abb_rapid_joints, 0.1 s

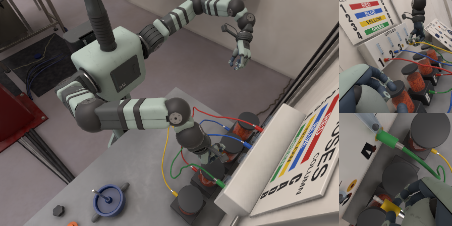R joints 120 13 73 57 69 -33 73, 631 -34 263, 38 80 -47, -7 -48 -88, 2, tips 15 28 89, 16 48 91, 5 38 52, -9 37 47. L joints 152 78 46 97 44 -48 -75, 467 303 285, -3 -53 -85, -76 56 -33, 14, tips 14 -21 90, 14 -58 92, 6 -36 62, -8 -33 55. Torso joints 730. Base. Camera 675 -316 861, -38 40 -83, 75 66 -3
T_ROB_R: MoveAbsJ [119.8,12.5,73.0,56.7,69.0,-33.0,73.4], vmax, fine, tool0;
T_ROB_R: g_MoveTo 2.1;
T_ROB_R: Set_thumb [14.9,28.1,89.5];
T_ROB_R: Set_index [15.9,47.9,91.1];
T_ROB_R: Set_middle [5.5,37.6,52.3];
T_ROB_R: Set_ring [-9.1,36.6,47.0];
T_ROB_L: MoveAbsJ [151.6,77.6,46.3,96.8,44.3,-47.7,-74.5], vmax, fine, tool0;
T_ROB_L: g_MoveTo 13.6;
T_ROB_L: Set_thumb [13.6,-21.0,90.4];
T_ROB_L: Set_index [14.1,-58.0,91.7];
T_ROB_L: Set_middle [5.6,-36.5,62.1];
T_ROB_L: Set_ring [-8.2,-33.4,55.1];
Set_torso [729.5];
Set_base [0.0,0.0,0.0];

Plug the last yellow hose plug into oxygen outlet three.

T_ROB_R: MoveAbsJ [119.8,7.3,66.0,46.3,66.4,-40.1,70.1], vmax, fine, tool0;
T_ROB_R: g_MoveTo 0.0;
T_ROB_R: Set_thumb [17.8,44.0,80.6];
T_ROB_R: Set_index [18.5,32.7,81.5];
T_ROB_R: Set_middle [5.5,37.6,52.2];
T_ROB_R: Set_ring [-9.0,36.7,47.0];
T_ROB_L: MoveAbsJ [151.8,77.8,46.3,97.1,44.4,-47.6,-74.5], vmax, fine, tool0;
T_ROB_L: g_MoveTo 13.8;
T_ROB_L: Set_index [14.0,-58.1,91.7];
T_ROB_L: Set_middle [5.6,-36.5,62.2];
T_ROB_L: Set_ring [-8.3,-33.4,55.2];
